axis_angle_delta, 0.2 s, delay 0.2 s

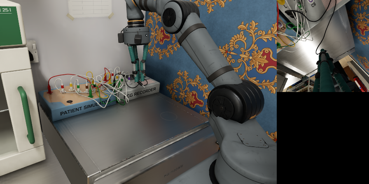R 583 -109 147, -17 -1 -99, 16 -99 -2, 13. Camera -55 392 451, 72 -56 -41, -60 -80 5

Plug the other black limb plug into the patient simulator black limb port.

position: 4.2 9.2 3.2; rotation: 0.65 -0.73 0.22 17.6; gripper: 0.0
